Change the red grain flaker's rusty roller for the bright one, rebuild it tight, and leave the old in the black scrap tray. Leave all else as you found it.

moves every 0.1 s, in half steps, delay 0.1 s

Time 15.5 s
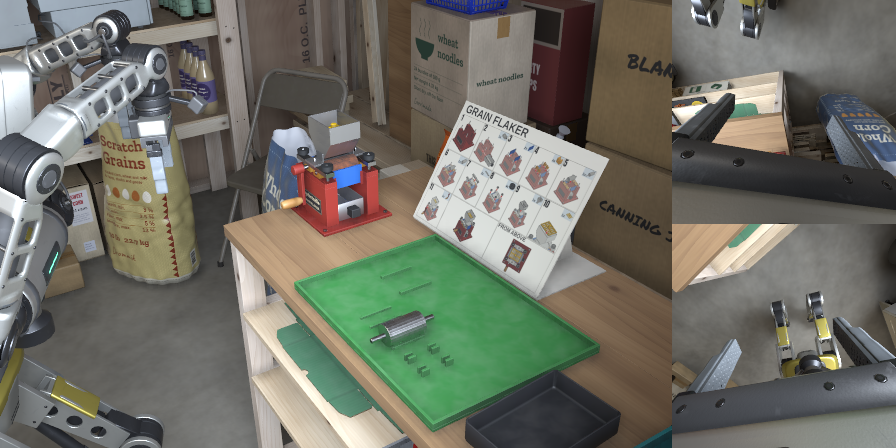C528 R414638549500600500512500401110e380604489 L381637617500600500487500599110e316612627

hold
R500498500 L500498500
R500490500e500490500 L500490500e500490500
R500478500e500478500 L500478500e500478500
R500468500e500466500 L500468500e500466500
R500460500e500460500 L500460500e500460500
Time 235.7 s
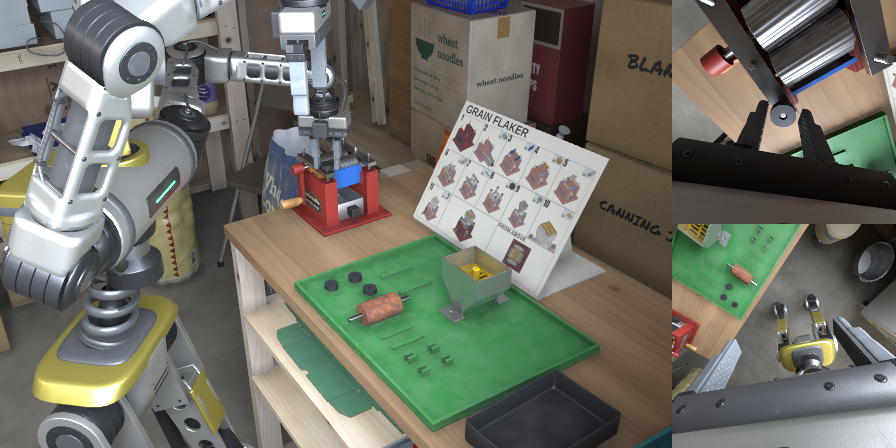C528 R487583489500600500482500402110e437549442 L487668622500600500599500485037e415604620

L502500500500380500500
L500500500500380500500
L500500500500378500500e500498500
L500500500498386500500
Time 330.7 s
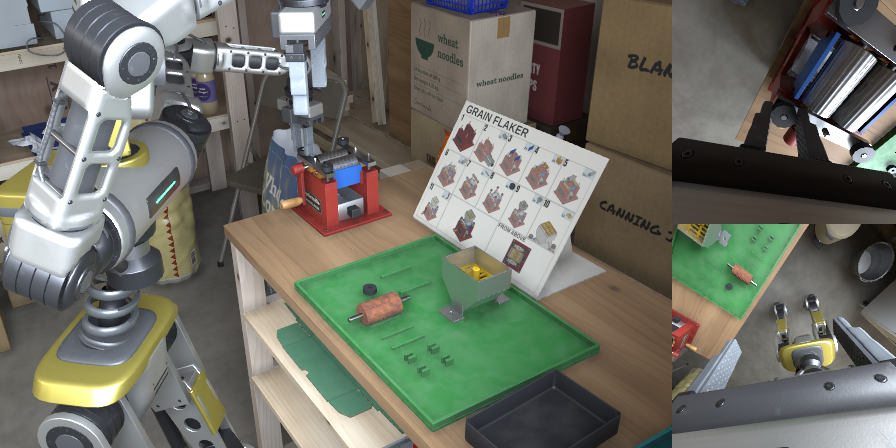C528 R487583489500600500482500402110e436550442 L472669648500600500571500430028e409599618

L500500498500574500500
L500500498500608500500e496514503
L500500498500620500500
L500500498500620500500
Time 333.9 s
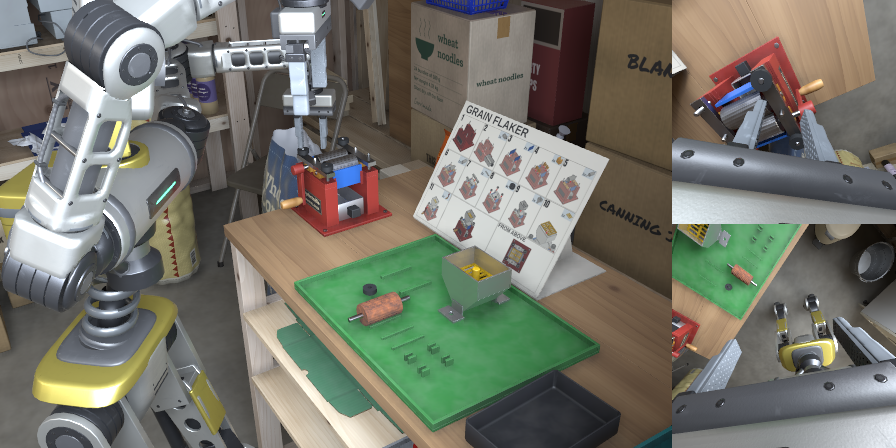C528 R487583489500600500482500402110e437550442 L480658625500600500401500512042e408603619

L541514380500434500500
L541524382500434500500
L540536384498432498500
L540542386498432498500
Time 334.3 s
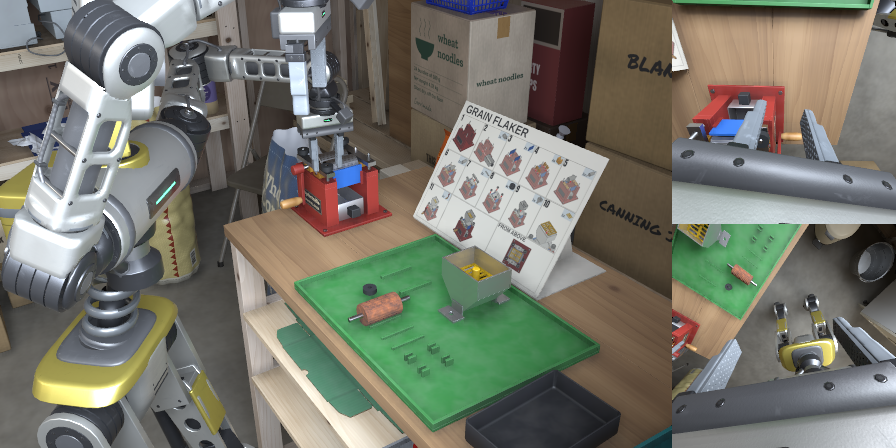C528 R487583489500600500482500402110e436550442 L489660599499600501407500464042e420605621

L538548388500434500500
L539552390500434500500
L537556391500434498500
L537556392498434498500e602564465
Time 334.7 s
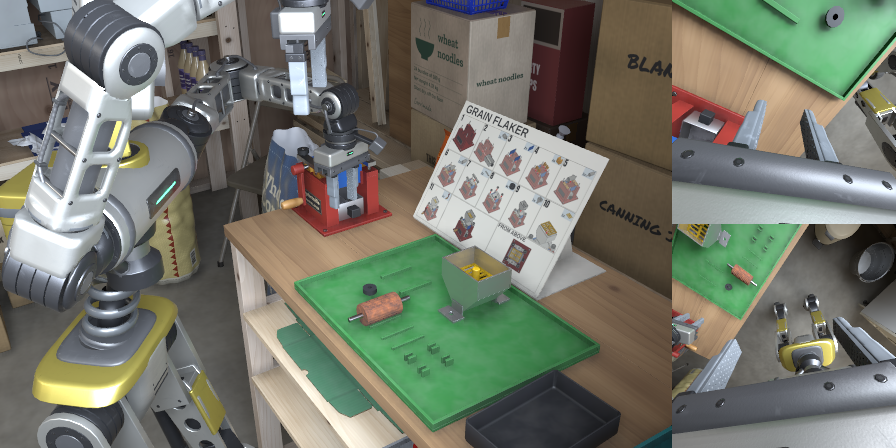C528 R487583489500600500482500402110e436550442 L497671575499600500434500425042e441615620

L536556397498436500500e594560458
L535556405500438500500e589554449
L524558427500446500500e562546457
L516556453500454498500
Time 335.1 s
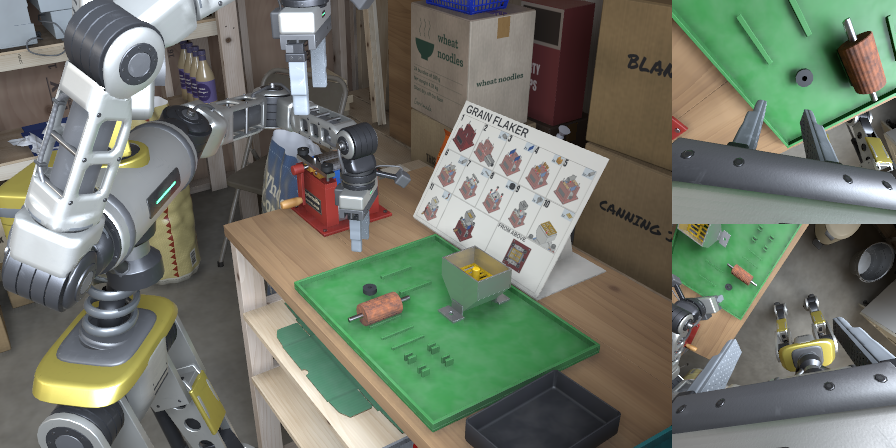C528 R487583489500600500482500402110e436550442 L504683553499600500475500403042e462629611

L506544477500468498500
L503530491500482500500
L500514500500492500500
L500504500
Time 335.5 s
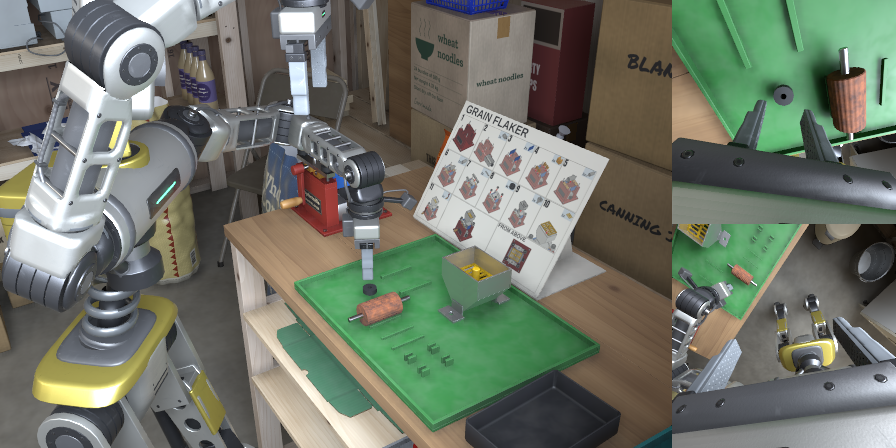C528 R487583489500600500482500402110e437550442 L506692546499600500500500400042e467634606

hold
hold
hold
L502510500
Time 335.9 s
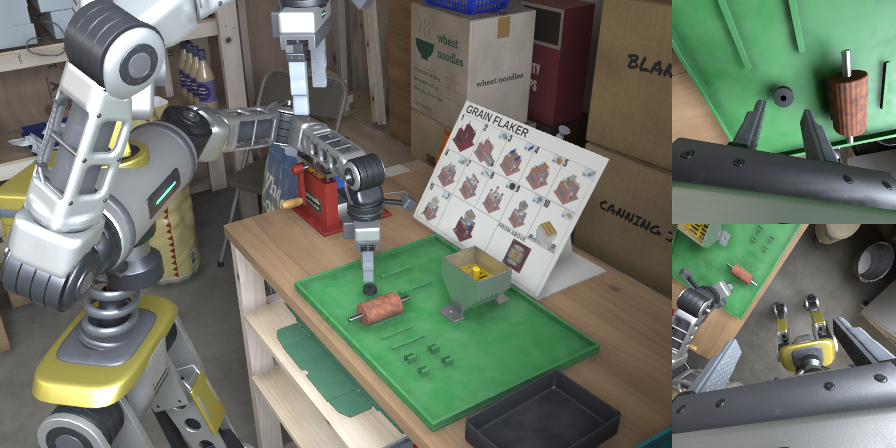C528 R487583489500600500482500402110e437550442 L506693546500600500501500400042e467635606

L502524502
L500540502
L500548502
L500540500
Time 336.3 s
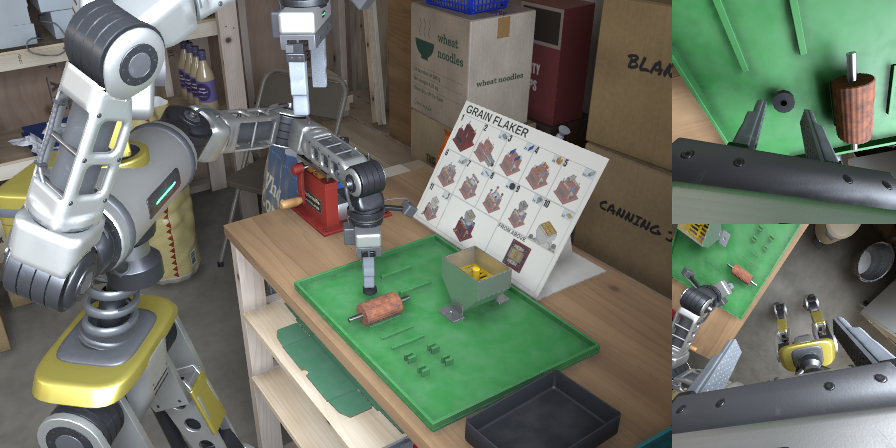C528 R487583489500600500482500402110e437550442 L507698546500600500501500400042e466636606

L502526500
L500512500
hold
L500500500
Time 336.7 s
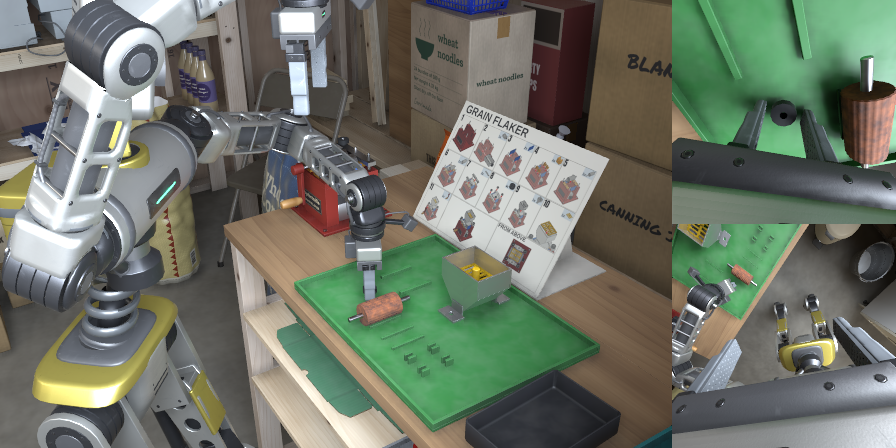C528 R487583489500600500482500402110e437550442 L507704546500600500501500400042e466638605

hold
hold
hold
L500500500500500500460
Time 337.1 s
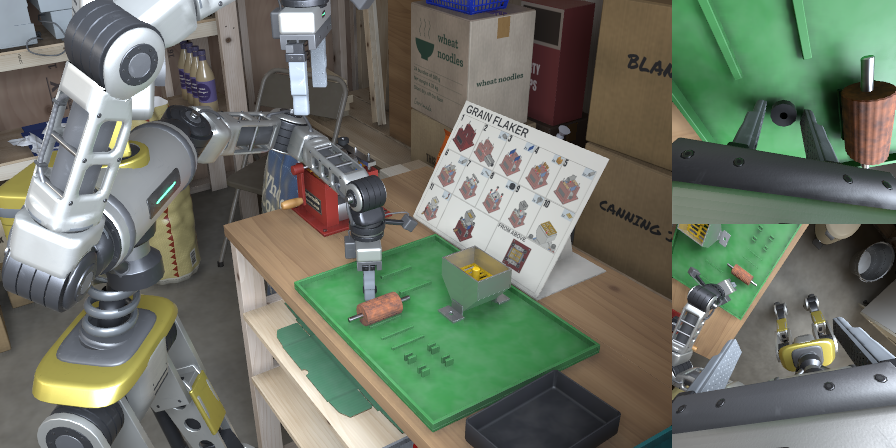C528 R487583489500600500482500402110e437550442 L507704546500600500501500400042e466638605

L500500500500500500460
L500500500500500500472
hold
L500494500500494500500
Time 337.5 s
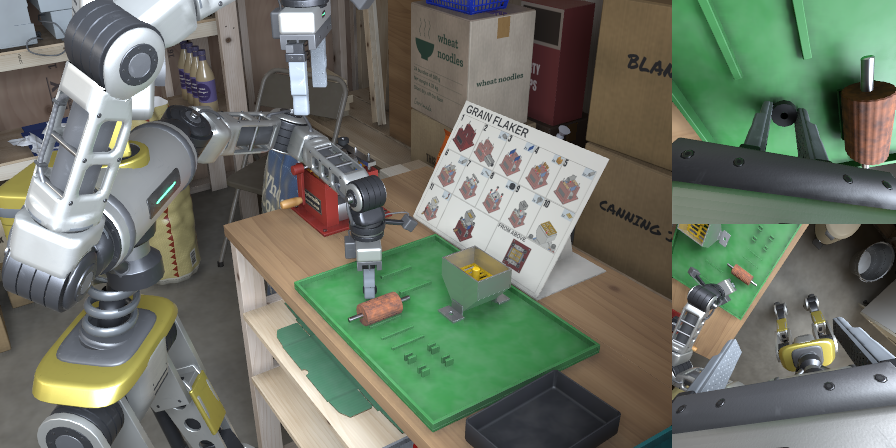C528 R487583489500600500482500402110e437550442 L507704546500600500501500400028e466638605

L500484500500488500500
L500462502500474500500
L501440506500456500500
L502428524500436500500
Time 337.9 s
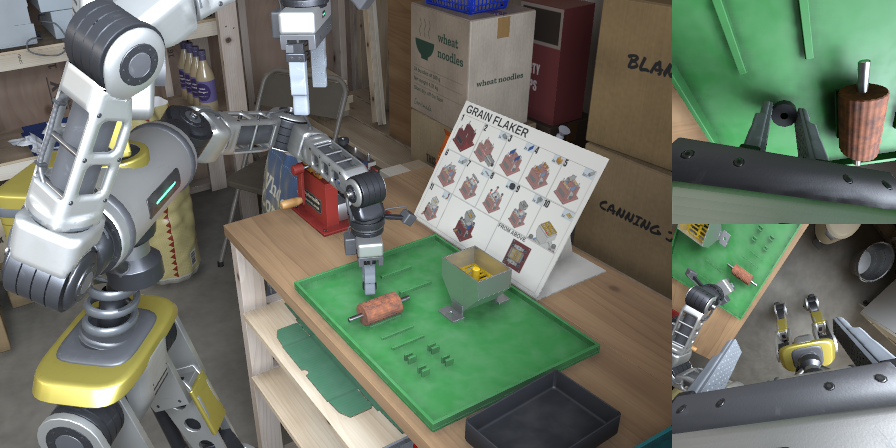C528 R487583489500600500482500402110e437550442 L507700547500600500511500401028e466637606

L503426552498422500500
L503432581498416500500
L505442601500414500500
L504450609500414502500
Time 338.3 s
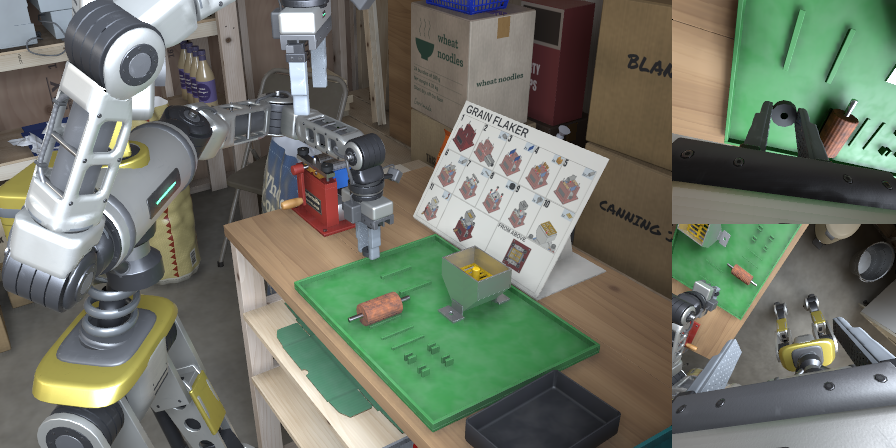C528 R487583489500600500482500402110e437550442 L507685557501600499560499420028e460629612

L504454611500414502500
L506454610500414502500
L506452610500414500500
L506452610502414500500
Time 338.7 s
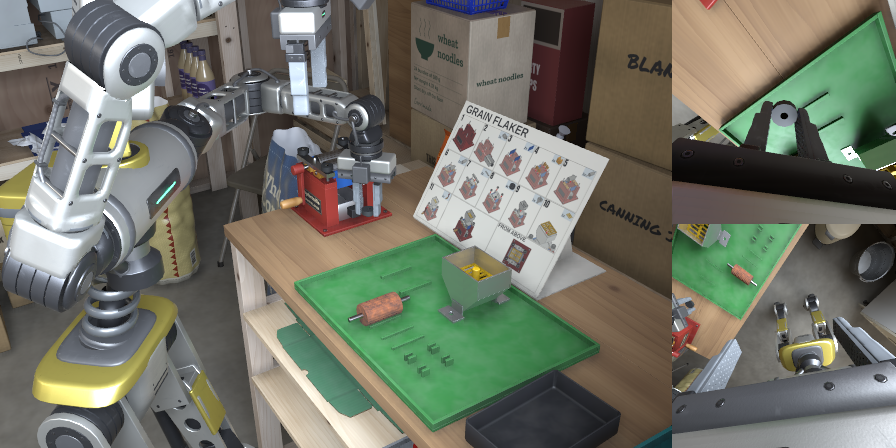C528 R487583489500600500482500402110e437550442 L509674580500600499596500473028e447620618

L505454613502414502500
L505456613500414500500
L505462615500414500500
L505472615502416500500
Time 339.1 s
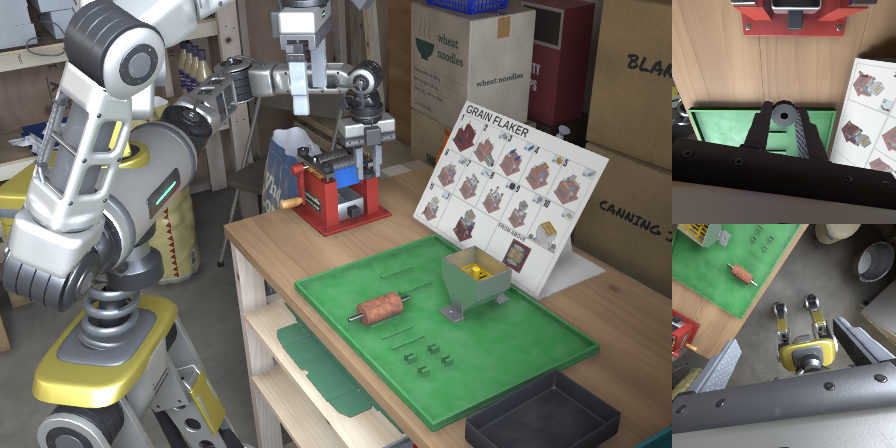C528 R487583489500600500482500402110e437550442 L510664604500600499593500536028e439614620

L506486610502418500500
L506496598500426500500
L505504580500438500500
L504510558502454502500
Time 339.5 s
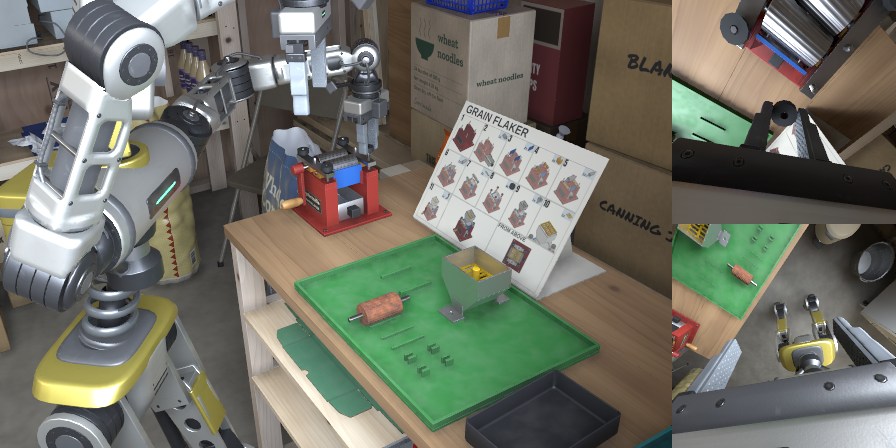C528 R487583489500600500482500402110e436550442 L511660628500600499556501583028e440614620

L501514532502470502500
L502512514502482500500
hold
L500502502
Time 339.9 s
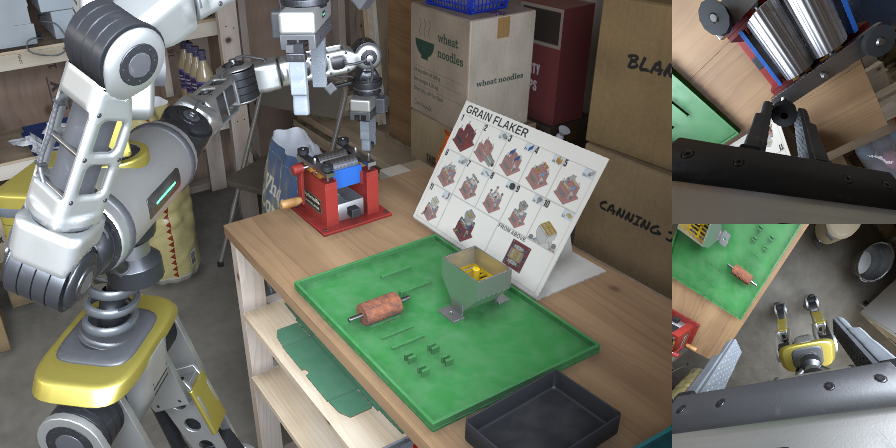C528 R487583489500600500482500402110e436550442 L512662636500600500533500594028e442615620

hold
hold
hold
hold
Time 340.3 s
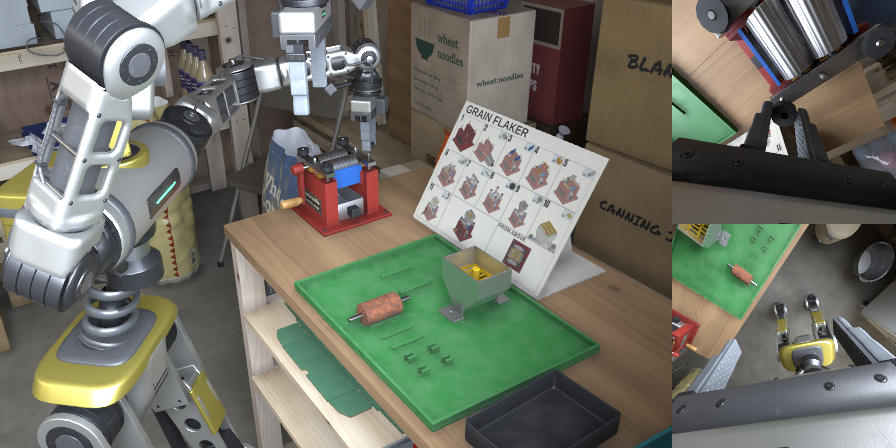C528 R487583489500600500482500402110e437550442 L512663636500600500532500595028e442615620

L500504498
L499508496
L497518496
L498526498
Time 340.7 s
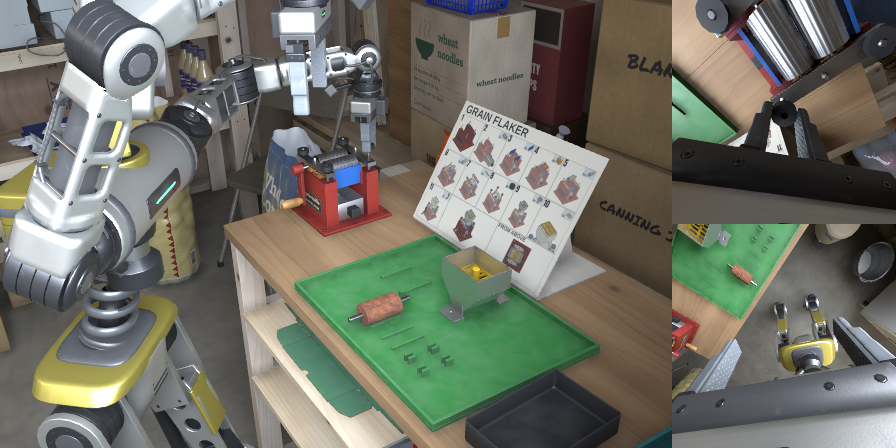C528 R487583489500600500482500402110e437550442 L512664636500600500533500595028e441615620

L500526500
L500522500498508502500
L500510500500548502500
L498506498500590500500
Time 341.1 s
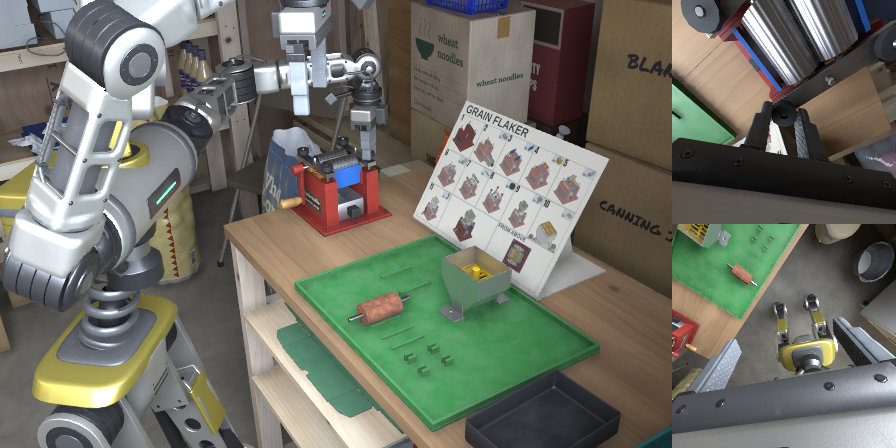C528 R487583489500600500482500402110e437550442 L512668636500600500534500594028e441615620

L498506500500612500500
L498506500500618502500
L500506500500618502500
L500506500500618500500
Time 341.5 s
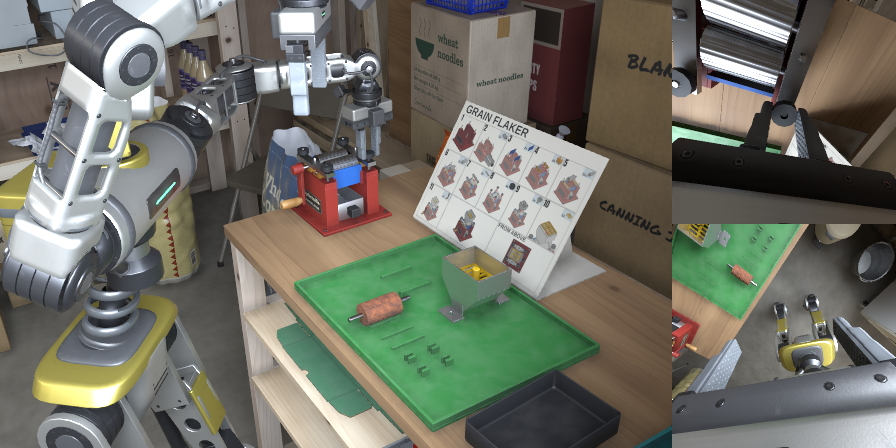C528 R487583489500600500482500402110e437550442 L511668636500600499589500546028e441615620

L500506502500618500500
L500506502502618500500
L500506502502618500500
L502506502500618500500
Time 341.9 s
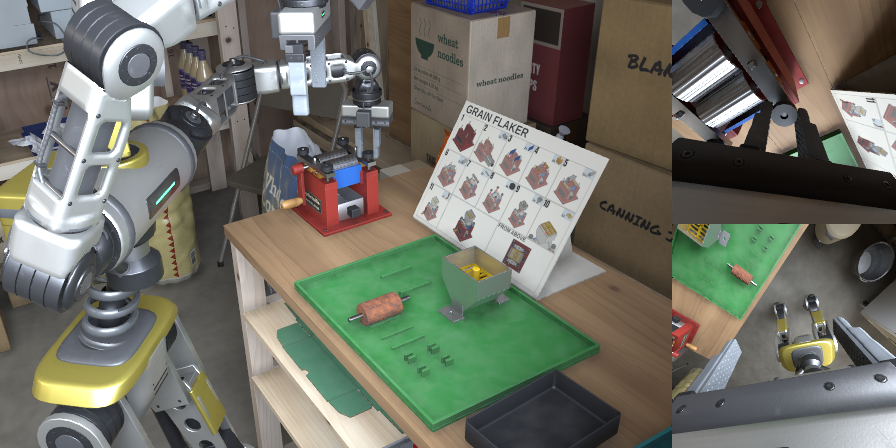C528 R487583489500600500482500402110e436550442 L511668636500600500593500463028e441615620

L502506502500618500500
L502506502500618498500
L502506502500618498500
L504506499500618500500
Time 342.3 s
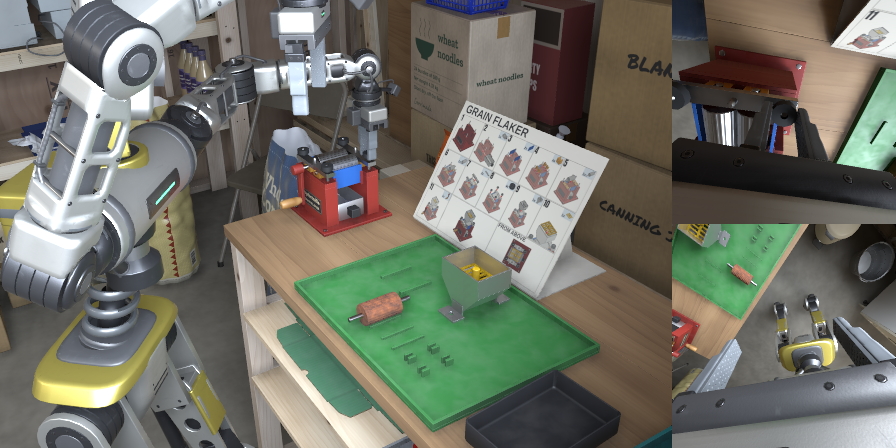C528 R487583489500600500482500402110e437550442 L511668636500600500533500406028e441615620

L504506499500618500500
L504506499500618498500
L504506499500618498500
L504506497500618500500
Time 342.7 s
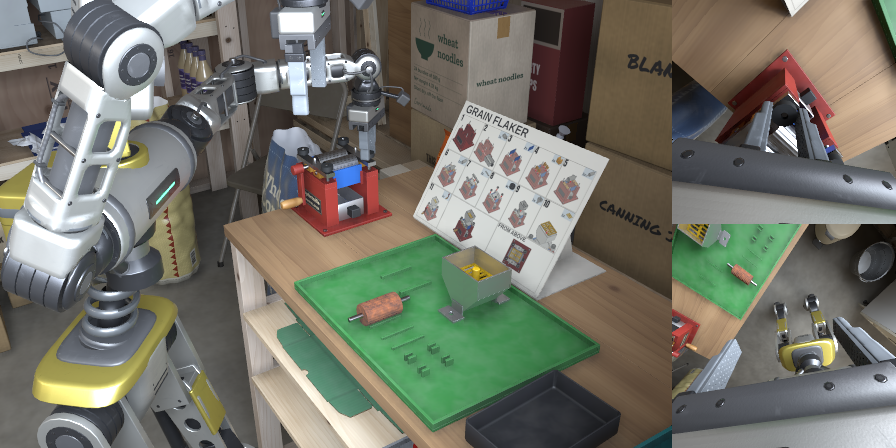C528 R487583489500600500482500402110e437550442 L511668636500600500451500413028e441615620

L504506497500618500500
L504506497498620500500
L503506495498620500500
L501506496500618498500
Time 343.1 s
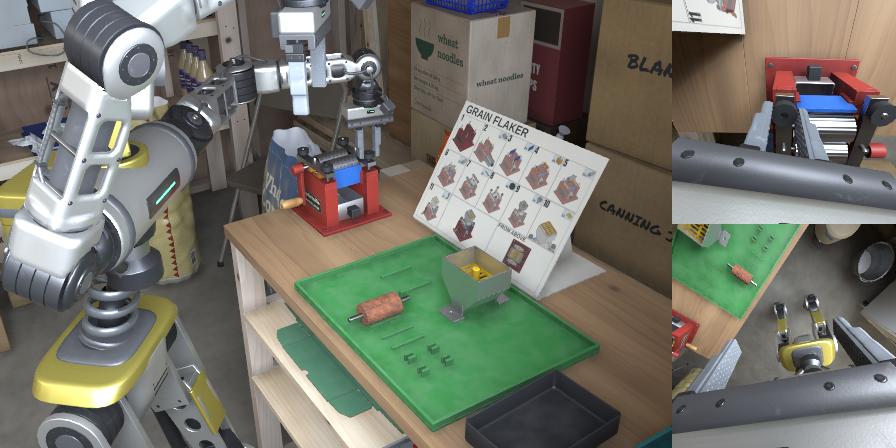C528 R487583489500600500482500402110e437550442 L511668636500600500402500480028e441615620

L501506496498618500500
L501506496498618500500
L501506496498618500500
L499506496500610500500
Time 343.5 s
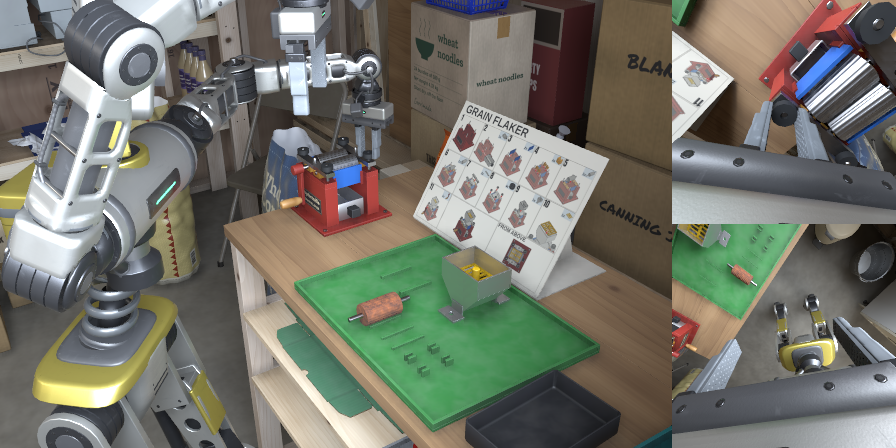C528 R487583489500600500482500402110e437550442 L511668636500600500421500561028e441615620

L499506496500572500500
hold
hold
hold
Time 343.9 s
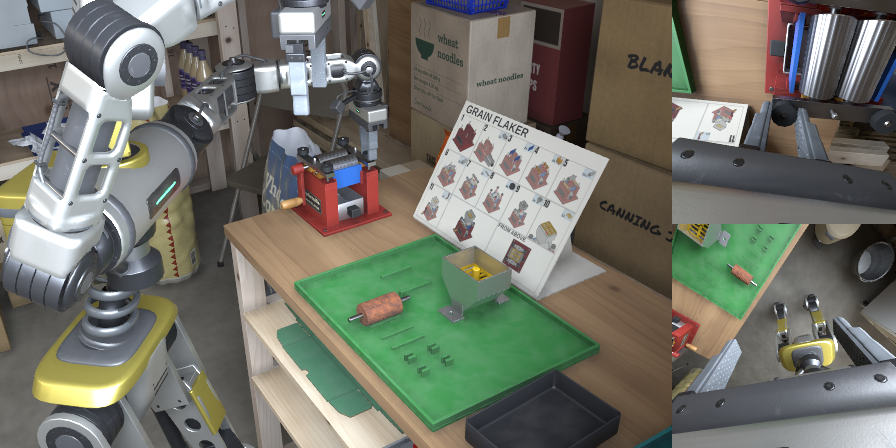C528 R487583489500600500482500402110e437550442 L512668636501600500462500593028e441615620

L500506498498502502510
L500506498498502502509
L500504498500496500500
L500500500500454500500
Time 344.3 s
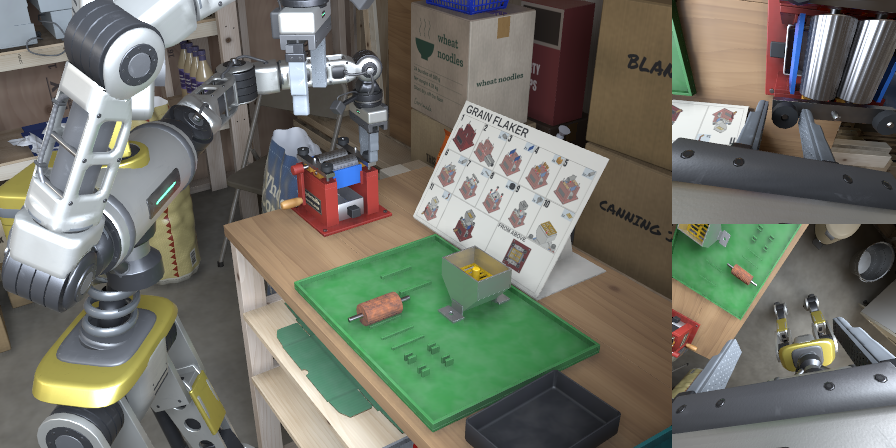C528 R487583489500600500482500402110e436550442 L511669636500600500463500593037e441615620

L500498500500408500500
L500500500500384500500
L500500500500380500500
L500498500500378500500
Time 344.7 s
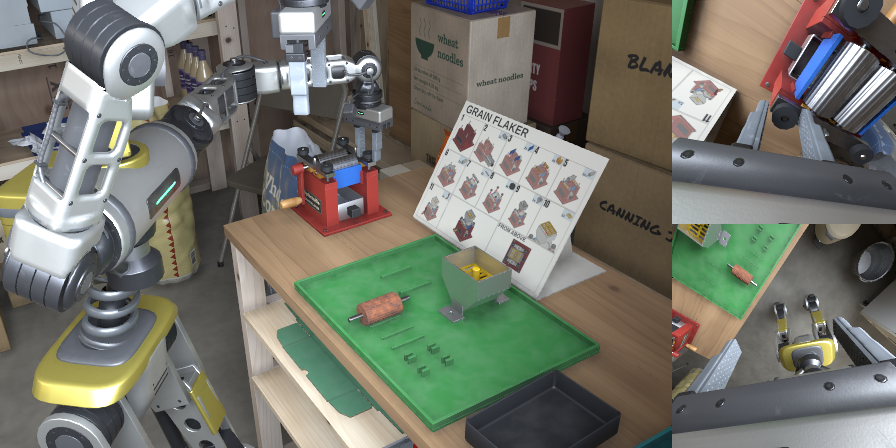C528 R487583489500600500482500402110e437550442 L511669636500600500420500559037e441615620

L500498500500378500500
L500500500500378500500
L500500500500380500500
L500500500500380500500
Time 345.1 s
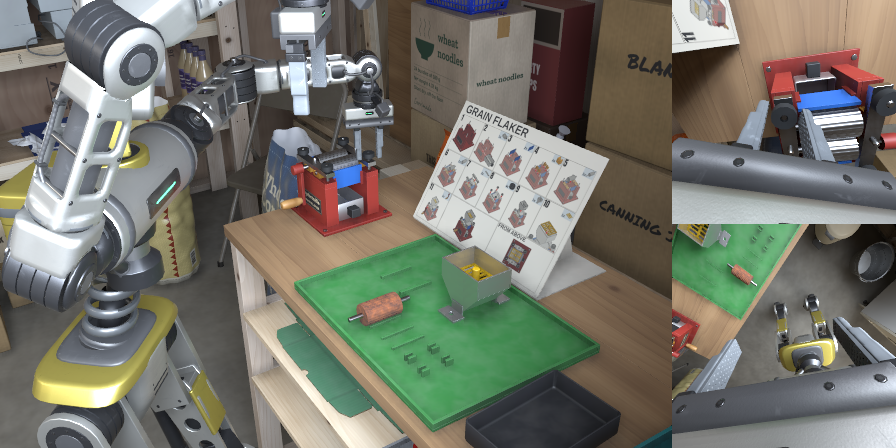C528 R487583489500600500482500402110e437550442 L511669636500600500403500474037e441615620

L500500500500378500500
L500500500500378500500
L500498500500378500500
L500498500500378500500
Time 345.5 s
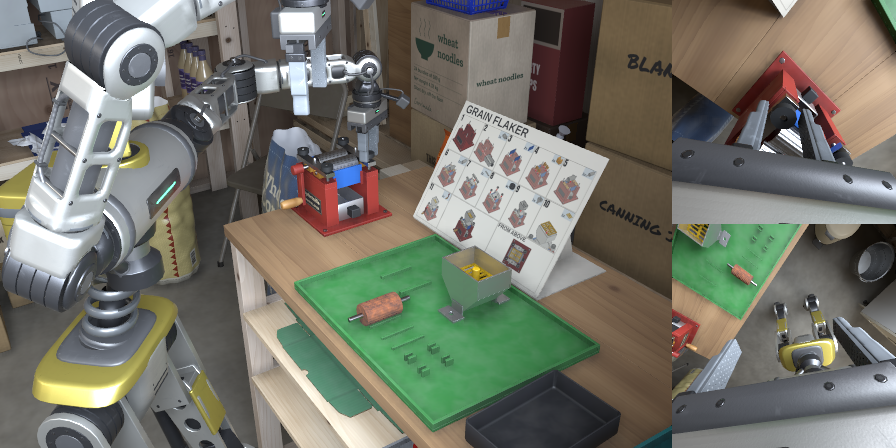C528 R487583489500600500482500402110e437550442 L511669636500600500459500409037e441615620

L500500500500378500500
L500500500500378500500
L500500500500380500500
L500500500500380500500
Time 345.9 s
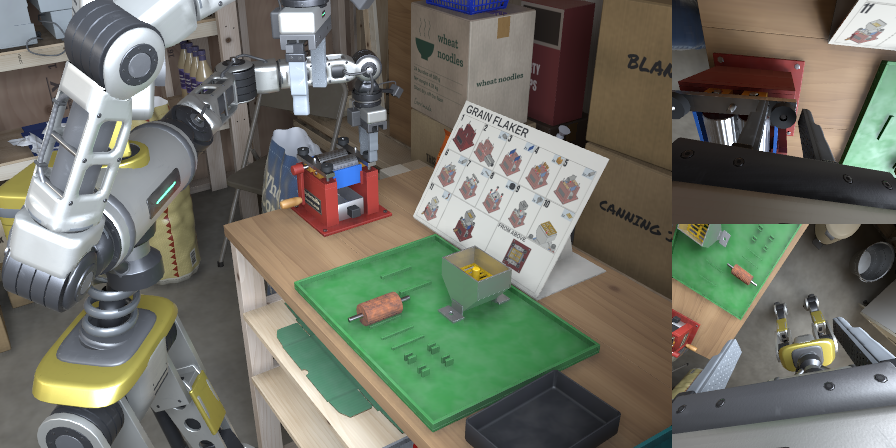C528 R487583489500600500482500402110e437550442 L511669636500600500546500411037e441614620

L500500500500378500500
L500500500500378500500
L500500500500378500500
L500498500500378500500
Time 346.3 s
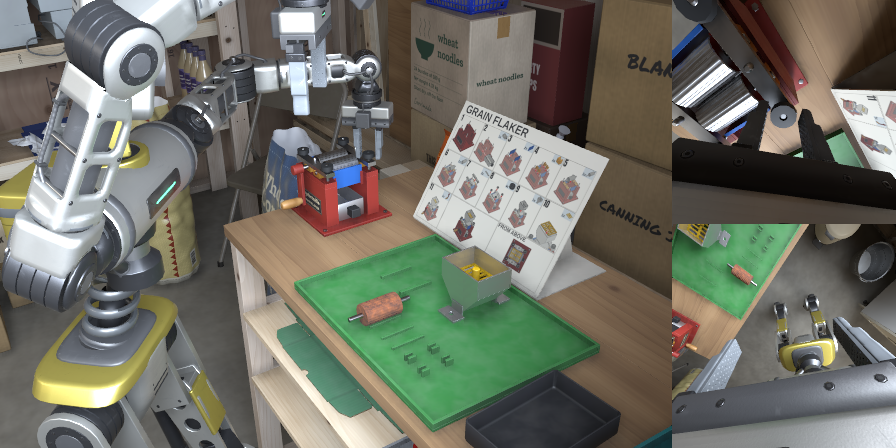C528 R487583489500600500482500402110e437550442 L511669636500600500598500480037e441614620

L500498500498378500500
L500500500498380500500
L500500500500380502500
L500500500500378502500
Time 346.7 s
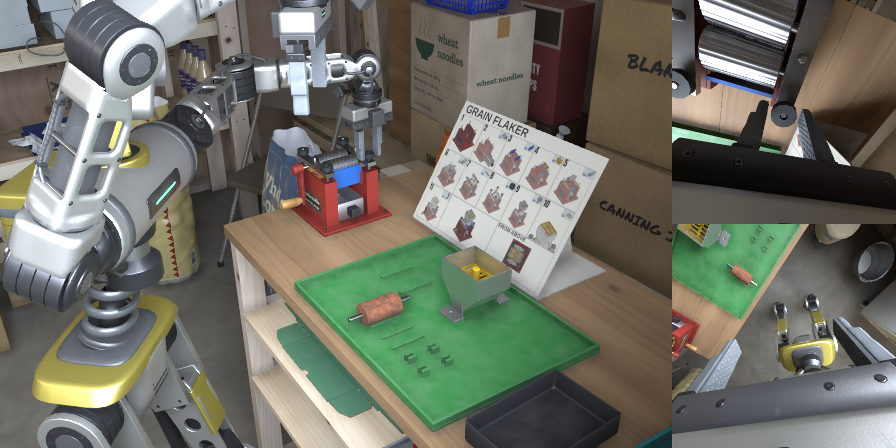C528 R487583489500600500482500402110e437550442 L511669636500600500577500564037e441614620

L500500500500384500500
L500500500500424500500
L500500500500470500500
hold
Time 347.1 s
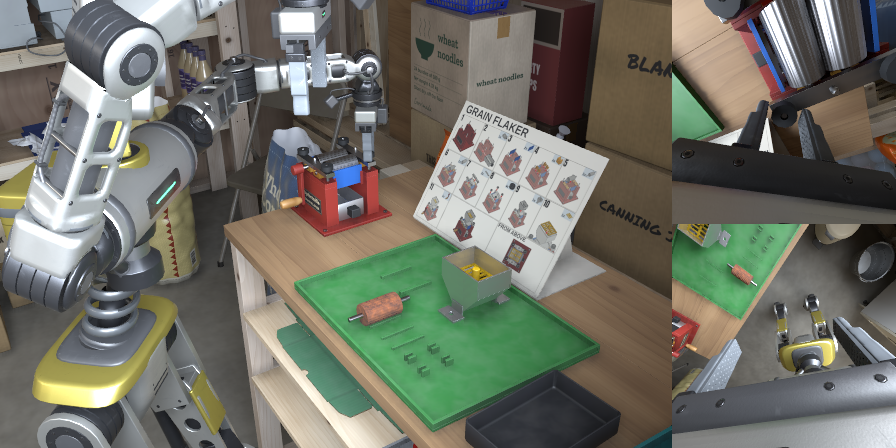C528 R487583489500600500482500402110e437550442 L511668636500600500511500599037e441614620

hold
L500500500500500500500
L500500500500500500463
hold
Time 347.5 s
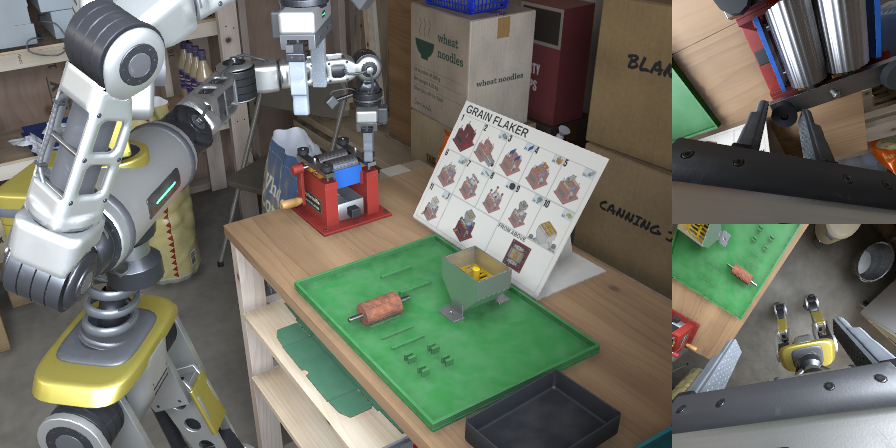C528 R487583489500600500482500402110e437550442 L511669636500600500508500600037e441614620

hold
hold
L500500498500526500500
L500500498500574500500
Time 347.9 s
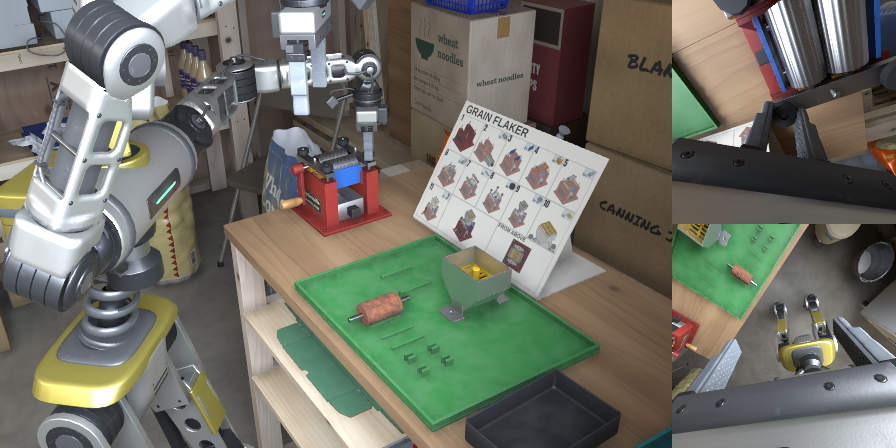C528 R487583489500600500482500402110e437550442 L511669636500600500508500600026e441614620

L500500498500610500500
L500500498500620500500
L500500500500622500500
L500500500500622500500
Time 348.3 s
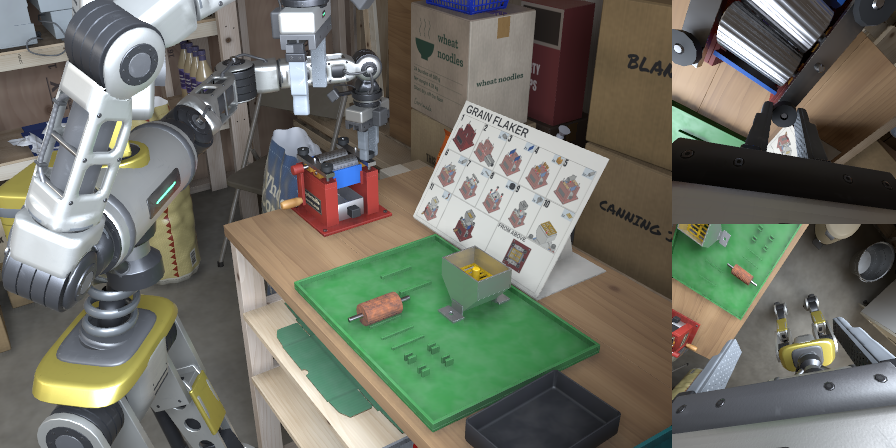C528 R487583489500600500482500402110e437550442 L511669636500600500569500572026e441614620

L500500500500622500500
L500500500500622500500
L502500500500622500500
L502500500500622500500
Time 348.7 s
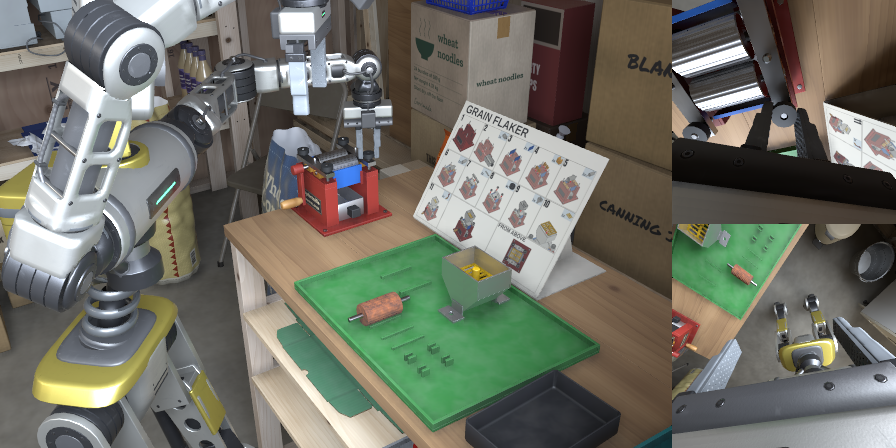C528 R487583489500600500482500402110e437550442 L511669636500600500600500490026e441614620

L502500500500622500500
L502500500500622500500
L502500500500620498500
L502500500500620498500
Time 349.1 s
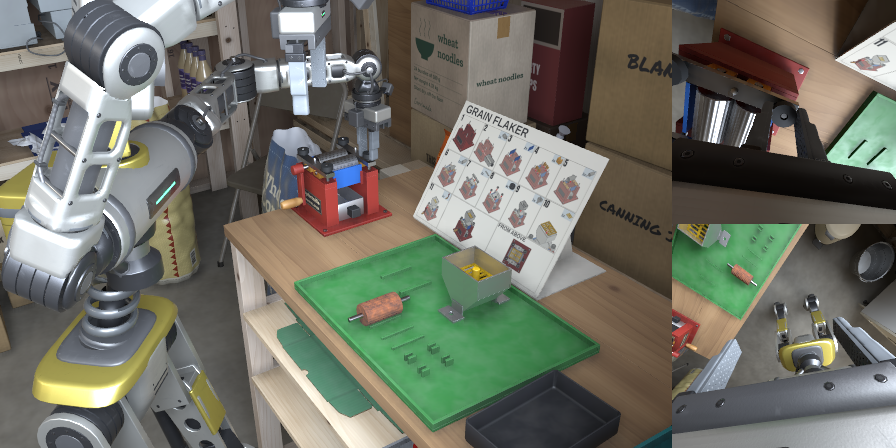C528 R487583489500600500482500402110e437550442 L511669636499600500555500416026e441614620

L502500500500622500500
L502500500500622500500
L502500498500622500500
L502500498500622500500
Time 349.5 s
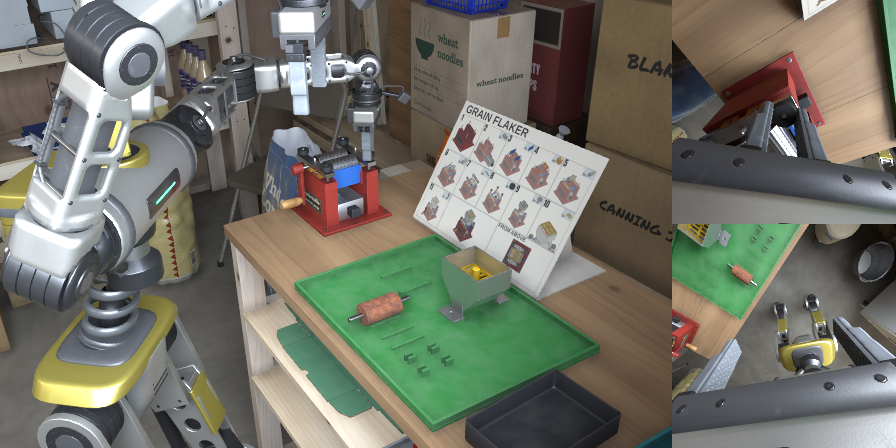C528 R487583489500600500482500402110e437550442 L511669636500600500469500405026e441614620

L502500498498622500500
L502500498498622500500
L502500498498622500500
L502500498498622500500
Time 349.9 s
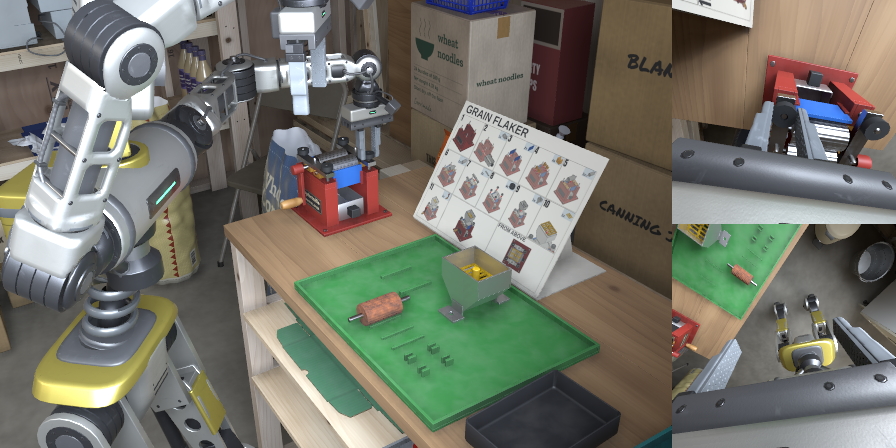C528 R487583489500600500482500402110e437550442 L511669636500600500407500464026e441614620

L502500498500622500500
L502500498500622500500
L502500498500622500500
L502500498500622500500
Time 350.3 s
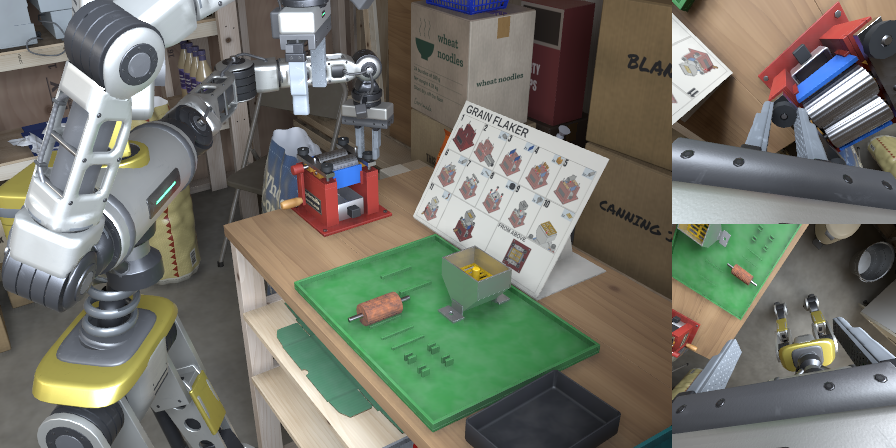C528 R487583489500600500482500402110e437550442 L511669636500600500414500551026e441614620

L502500498500596500500
L502500498500548500500
hold
hold
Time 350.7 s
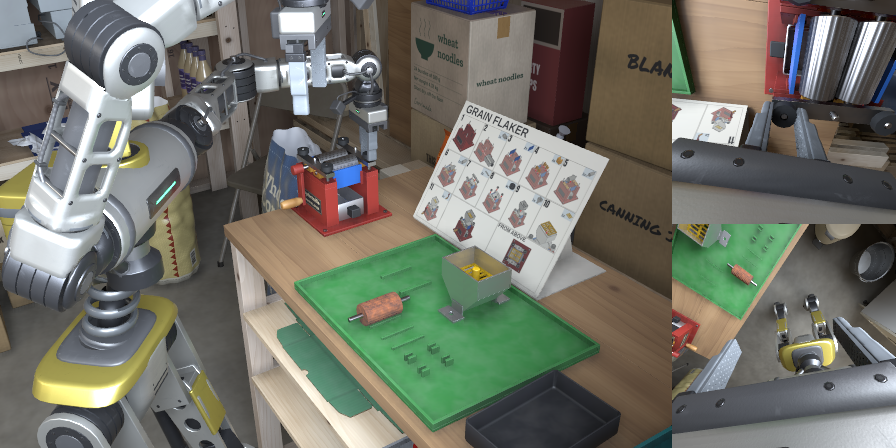C528 R487583489500600500482500402110e437550442 L511669636500600500463500593026e441614620

L500500498500500500511
hold
L500500500
hold
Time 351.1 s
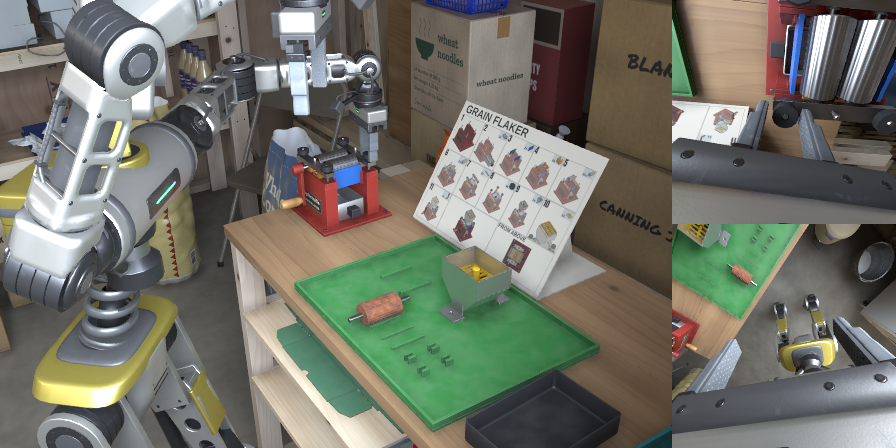C528 R487583489500600500482500402110e437550442 L511669636500600500464500593037e441614620

L500500500500490500500
L500500500500450500500
L500500500500406500500
L500500500500382500500
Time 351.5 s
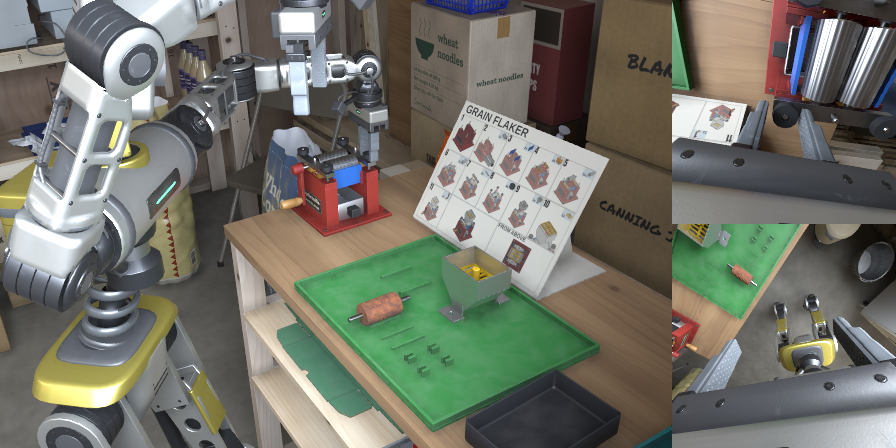C528 R487583489500600500482500402110e437550442 L511669636500600500450500587037e441614620

L500500500500378500500
L500500500500378500500
L500500502500378500500
L500500500500378500500
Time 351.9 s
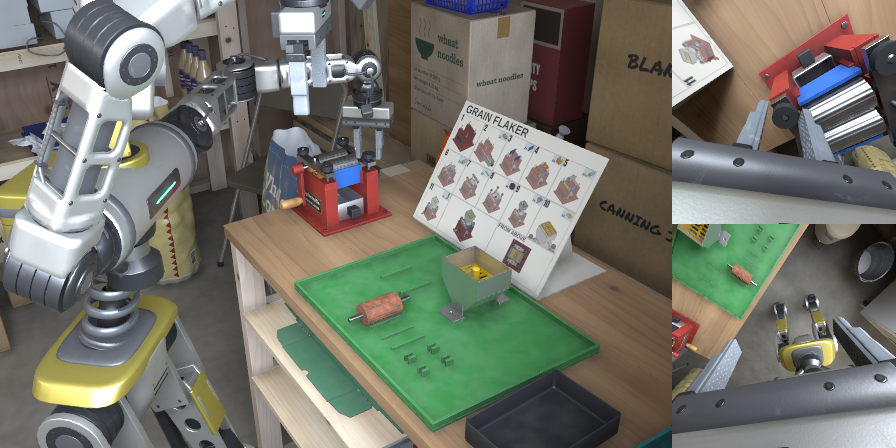C528 R487583489500600500482500402110e437550442 L511669636500600500401500517037e441614620

L500500500500378500500
L500500500500380500500
L500500500500380500500
L500500500500378500500
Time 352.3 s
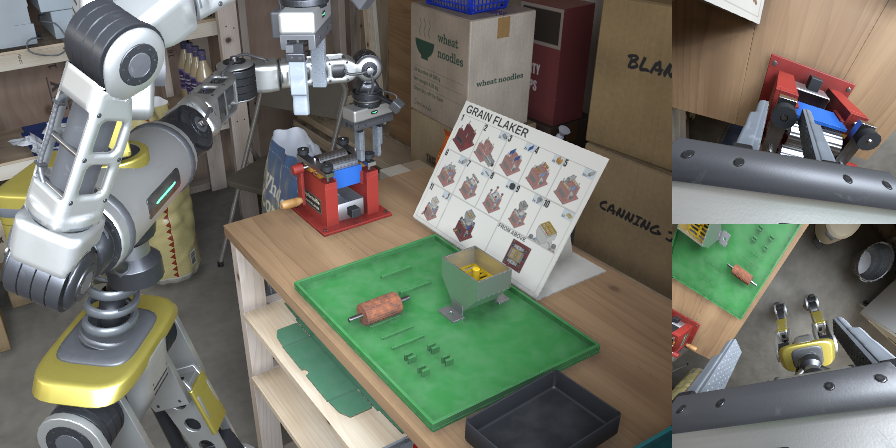C528 R487583489500600500482500402110e437550442 L511669636500600500425500434037e441614620

L500500500500378500500
L500500500500378500500
L500500500500378500500
L500500500500378500500
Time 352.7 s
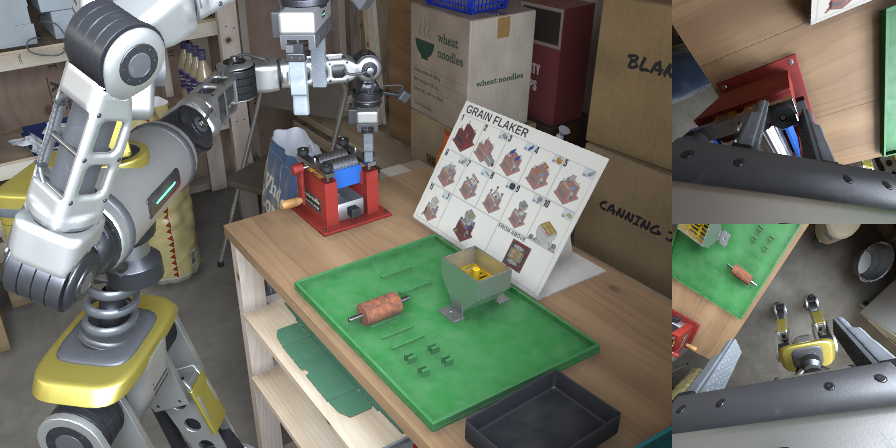C528 R487583489500600500482500402110e437550442 L511669636500600500505500400037e441614620

L500500500500378500500
L500500500500378500500
L500500500500378500500
L500500500500378500500
